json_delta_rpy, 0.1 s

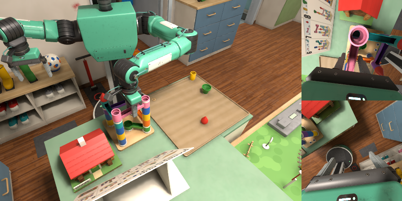R 451 -353 1071, 0 0 -100, 0 -100 0, 110. L 667 34 973, 0 0 -100, -94 -34 0, 42. Base. Camera 1192 1 1561, -68 15 -71, 23 97 -1

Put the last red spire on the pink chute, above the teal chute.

{"left": {"position": {"x": -0.1, "y": 0.2, "z": 5.0}}}
